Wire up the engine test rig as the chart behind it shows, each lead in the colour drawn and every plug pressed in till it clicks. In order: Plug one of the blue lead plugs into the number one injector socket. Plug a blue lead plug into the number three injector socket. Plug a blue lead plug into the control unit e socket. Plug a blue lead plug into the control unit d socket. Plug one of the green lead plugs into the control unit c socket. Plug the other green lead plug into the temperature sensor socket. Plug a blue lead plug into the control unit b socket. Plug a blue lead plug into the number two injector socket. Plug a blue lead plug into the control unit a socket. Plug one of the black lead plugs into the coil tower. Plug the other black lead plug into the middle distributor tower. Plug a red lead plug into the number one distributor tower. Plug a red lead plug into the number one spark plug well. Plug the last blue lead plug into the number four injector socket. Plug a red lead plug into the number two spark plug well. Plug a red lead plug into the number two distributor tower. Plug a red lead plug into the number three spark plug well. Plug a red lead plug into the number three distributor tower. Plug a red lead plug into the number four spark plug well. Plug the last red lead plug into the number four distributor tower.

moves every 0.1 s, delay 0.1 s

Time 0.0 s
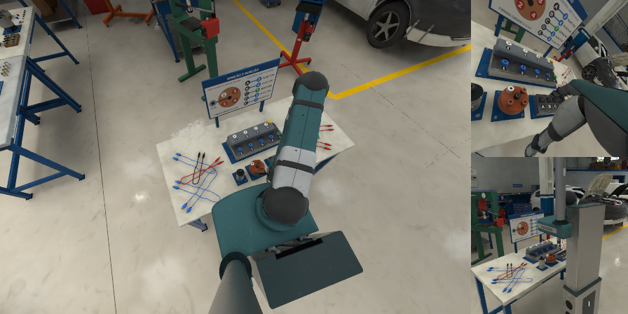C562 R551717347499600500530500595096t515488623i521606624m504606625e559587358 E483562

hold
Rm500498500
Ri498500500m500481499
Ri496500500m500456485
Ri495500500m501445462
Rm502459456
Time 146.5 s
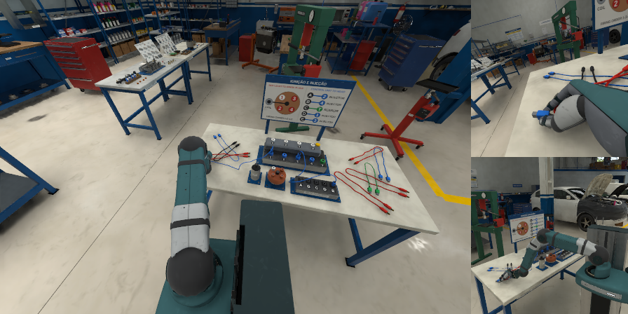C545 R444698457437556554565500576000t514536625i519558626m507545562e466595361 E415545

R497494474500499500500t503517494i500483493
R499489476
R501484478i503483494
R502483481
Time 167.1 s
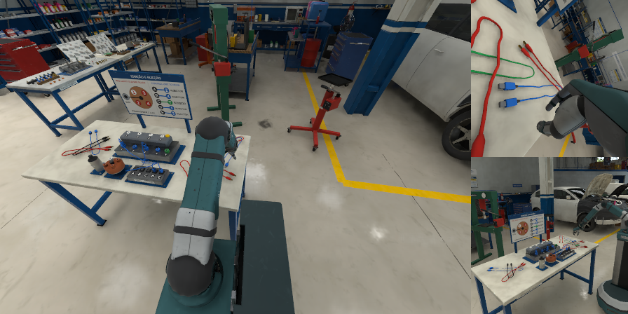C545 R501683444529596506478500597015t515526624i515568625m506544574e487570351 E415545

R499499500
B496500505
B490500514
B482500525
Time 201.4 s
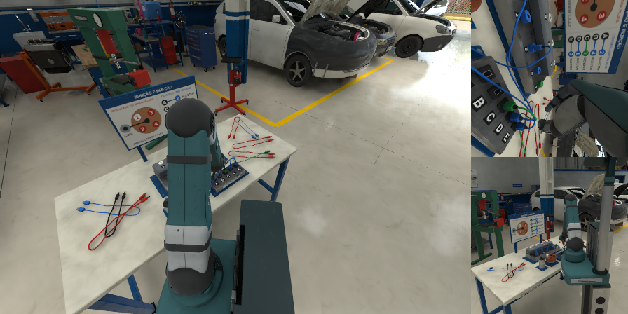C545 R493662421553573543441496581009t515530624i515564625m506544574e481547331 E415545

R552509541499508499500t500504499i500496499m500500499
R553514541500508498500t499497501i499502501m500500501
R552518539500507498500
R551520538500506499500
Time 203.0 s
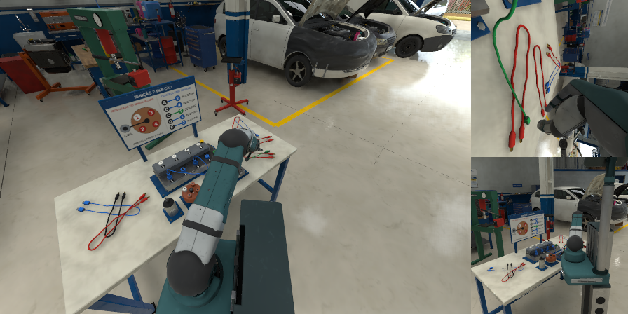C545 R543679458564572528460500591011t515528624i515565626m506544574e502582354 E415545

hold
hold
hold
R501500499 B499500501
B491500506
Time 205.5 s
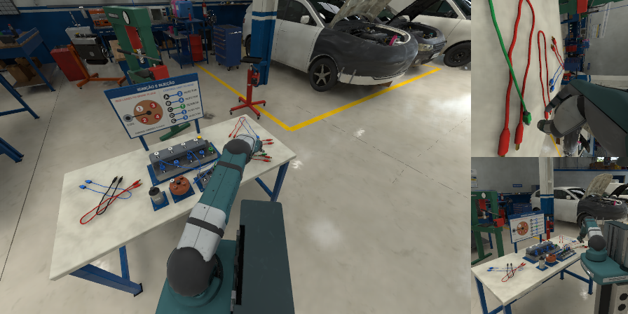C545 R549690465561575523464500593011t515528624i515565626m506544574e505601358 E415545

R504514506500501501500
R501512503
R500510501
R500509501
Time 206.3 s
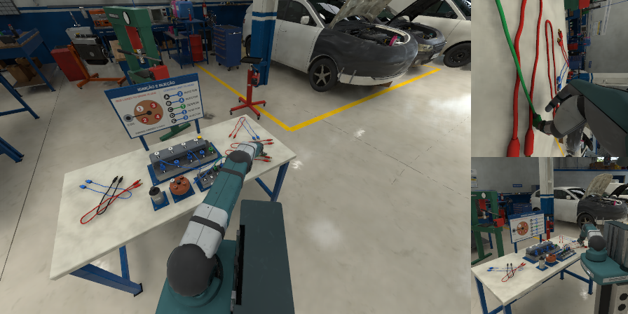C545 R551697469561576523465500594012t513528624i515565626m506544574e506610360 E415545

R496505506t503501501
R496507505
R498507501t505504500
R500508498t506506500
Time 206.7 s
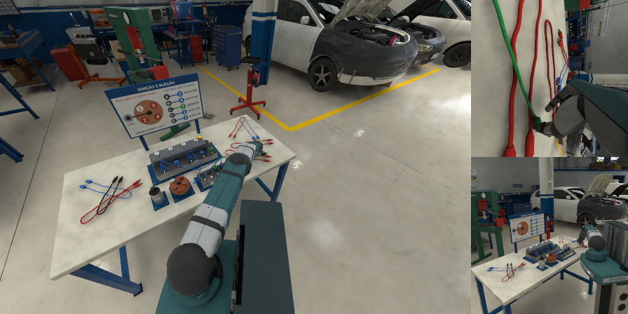C545 R550698471561576523464500593015t511524625i515565626m506544574e505614360 E415545

R501508495t508506499
R500508495500501501500t508505500
R500509497t509503500
Rt509501500
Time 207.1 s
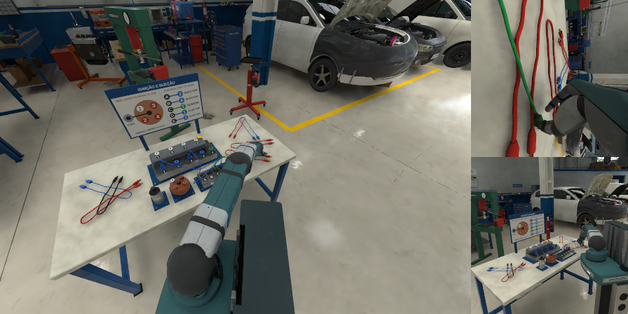C545 R551698470561576523465500594009t512530624i515565626m506544574e506612360 E415545

Rt510500500
Rt510498501
Rt507503501i500494500
Rt504502501
R498508500t504503501i501494500
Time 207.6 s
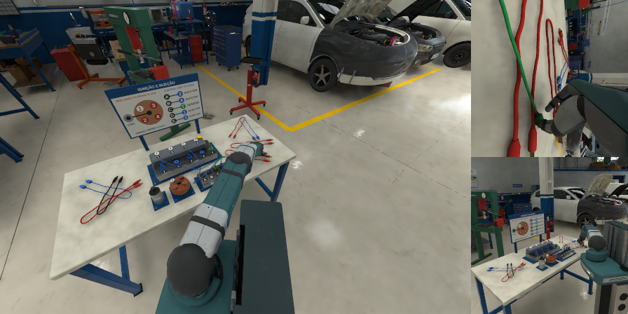C545 R551698469561576523465500594006t512532624i515563626m506544574e506612360 E415545

Rt504503501i501494500
Rt505504501i501494500
Rt505505500i501494499
Rt505506500i500494499
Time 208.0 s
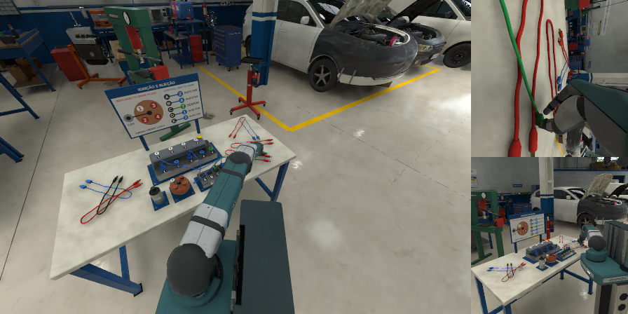C545 R551698469561576523465500594001t510534625i516555626m506544574e506611360 E415545

Rt505507500i500496500
hold
Rt506508500i500501500
Rt506506499i501496499
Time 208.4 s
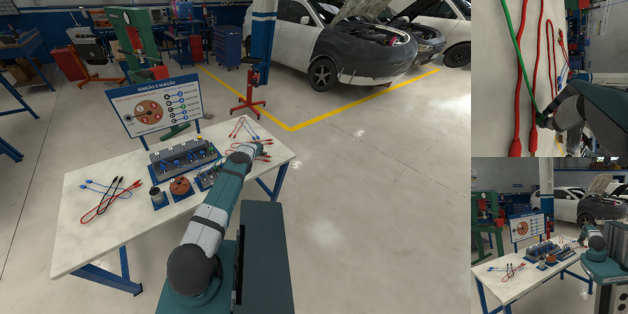C545 R551698469561576523465500594000t509536625i517552626m506544574e506611360 E415545

Rt506510497i501492497m500500497
R498507501t507513495i502489496
Rm500500497
R498507501500499500500t507514496i502489496m500500497
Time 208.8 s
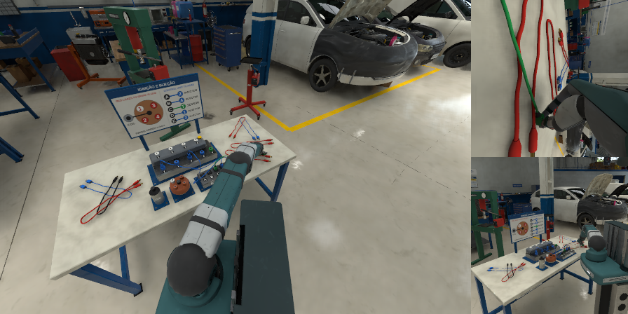C545 R551698469561576523465500594000t509536624i517551625m506544572e506611360 E415545

R498509500501497496500m500500497
R497511499503495492500m500500497
R497513499504494490500
R497514499504494490500m500500497
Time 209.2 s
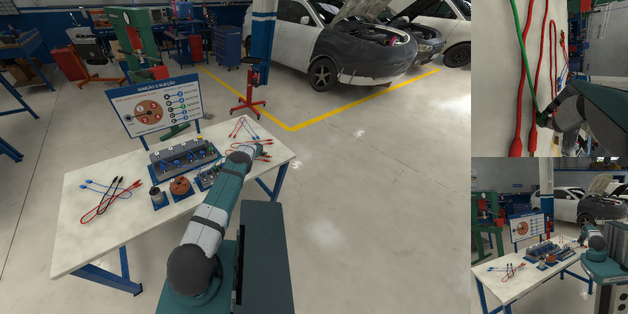C545 R551698469565570528461499592000t509537624i517551625m506544568e506610360 E415545

R497513500502496493500
hold
Rm500500497
hold
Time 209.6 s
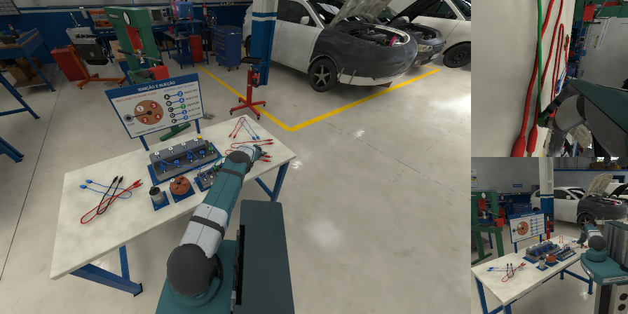C545 R551699469570563534457499590000t507537624i517551625m506544566e506611360 E415545

Rt509516495i502486494m500501498
Rt510524491i504478489m500501500
Rt511529488i506473486m500501500
R498508500t511529488
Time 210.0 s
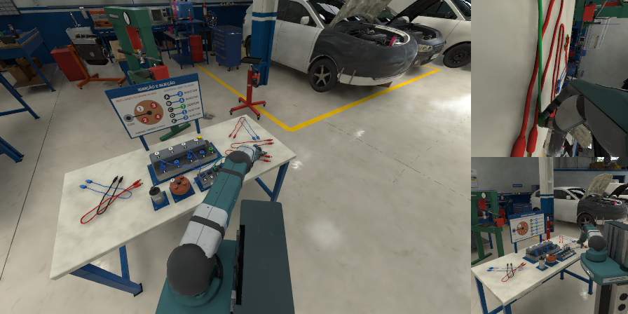C545 R551699469570563534457499590000t506538624i517549625m506545563e506611360 E415545

R498506500t512529488i505476487
R498502499m500500499
R498497499
R498488499
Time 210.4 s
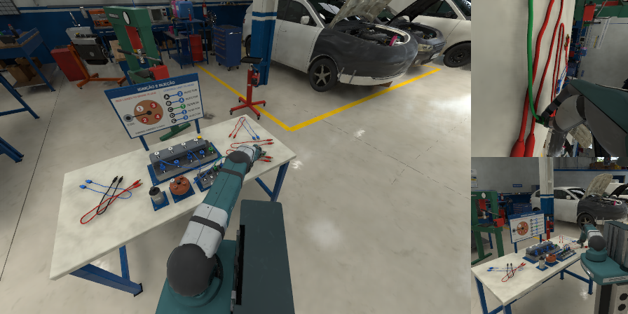C545 R551699469569564533457500590000t504538623i518544623m506545563e505610359 E415545

R499478500t513526490i503483491
R499472500t513518495i502491496
R499472500t513514497i501495498
R500481500
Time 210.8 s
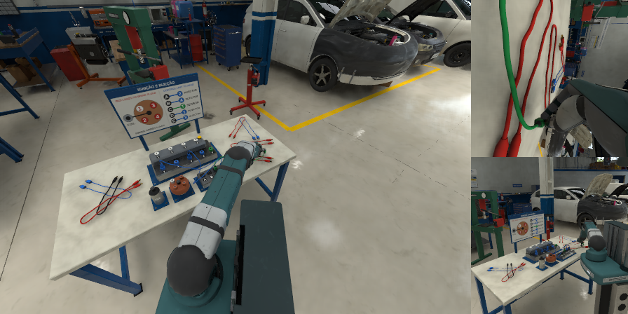C545 R551692469569564534457500590000t503539623i518543623m506545562e505603359 E415545

hold
hold
hold
hold
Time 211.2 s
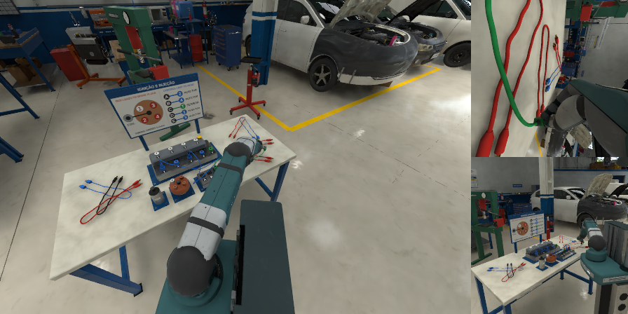C545 R551687469569564533457500590000t505539624i519544623m506545562e505599358 E415545

hold
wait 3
R501509507
R503517514
R502521513t511515495i501492496
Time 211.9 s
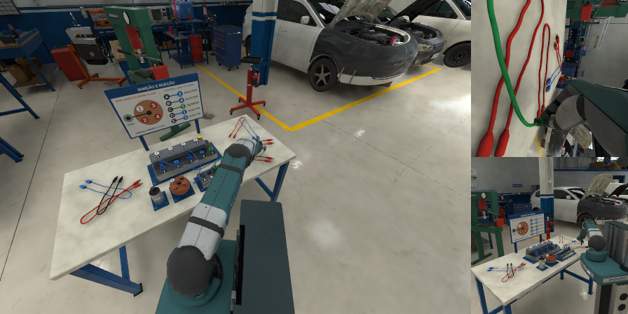C545 R551690471569564533456500590000t505539624i519544623m506545562e505606359 E415545

R501518508t511518494i501490495
R500515503t510515495i499492496
R500512501t510510497i497494497
R499508500t512511497
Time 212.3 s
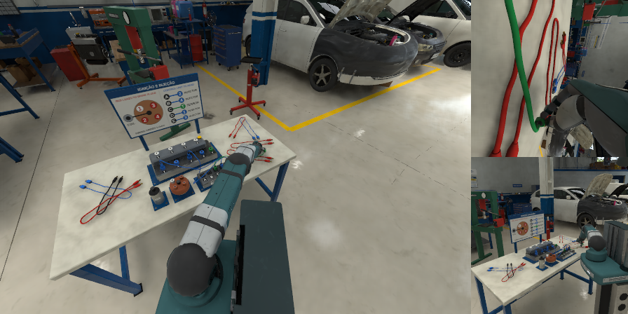C545 R552696473569564533456500590000t504541623i520544623m506545562e505613360 E415545

hold
R499500500500500500500
R500500500
hold
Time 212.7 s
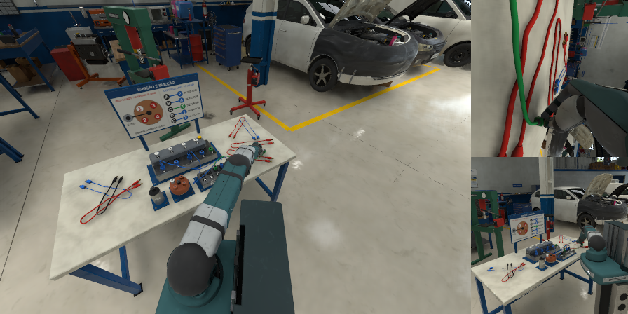C545 R552698473569564533456500590000t505537624i518544623m506545562e505615360 E415545

Ri501494497
Rt510508498i500501500m500499503
Rt509497500i498514503m500499506
Rt508489501i498520503m500499510
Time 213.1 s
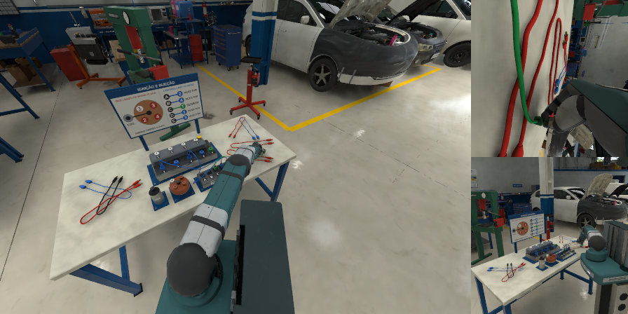C545 R552698473569564533456500590000t507537624i518546623m506544564e505615360 E415545

Rt507488500i498521501m500500509
Rt504488501m500500505
Rt504492500i499506499m500500502
Rt504494500
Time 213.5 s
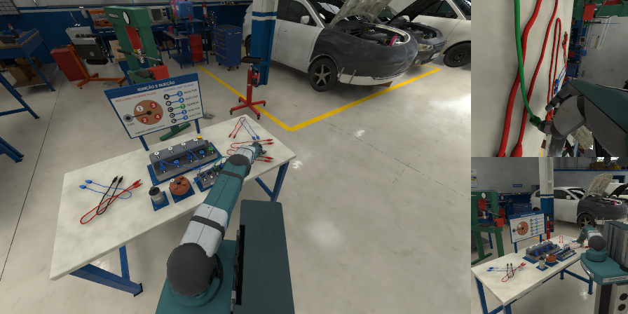C545 R552697473569564534456500590016t513525624i515568625m506544574e505615360 E415545

Rt505496500
hold
Rt505499501
Rt505500501
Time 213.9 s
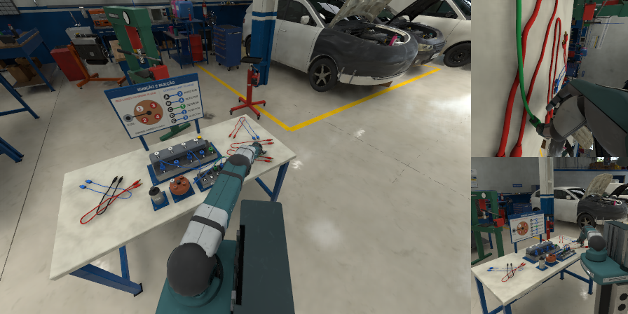C545 R552697473569564534456500590019t514522624i515568625m507543574e505615360 E415545

R499500499t505502501
R498491498
R495482496t505502500
R489479492500499500500t502502500
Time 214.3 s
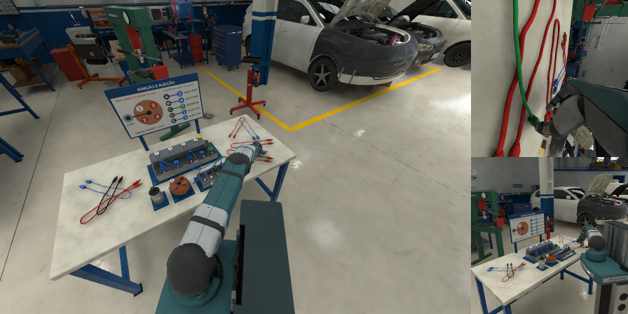C545 R551695473569564534456500590017t518523625i515568625m507543574e505613359 E415545

R483484486500498500500t498502500
R481488483500498500500t497502500
R482490483t497501500
R488493489500499500500
